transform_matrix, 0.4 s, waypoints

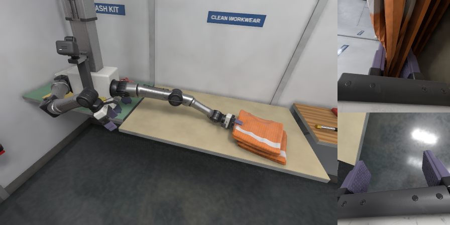R 433 309 1021, -16 50 -85, 95 32 0, 94. L 131 1072 862, 42 91 -3, -1 -3 -100, 26. Base. Camera 1073 648 1555, -82 -7 -57, -11 99 5
right matrix: -0.272 0.948 -0.164 0.433 0.805 0.318 0.501 0.309 0.527 0.004 -0.850 1.021; gripper: 0.094
left matrix: 0.908 -0.013 0.418 0.131 -0.418 -0.029 0.908 1.072 0.000 -0.999 -0.032 0.862; gripper: 0.026
base: 0.000 0.000 0.000

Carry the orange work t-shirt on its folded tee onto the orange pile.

left matrix: 0.908 -0.013 0.418 0.132 -0.418 -0.029 0.908 1.071 0.001 -0.999 -0.032 0.862; gripper: 0.066
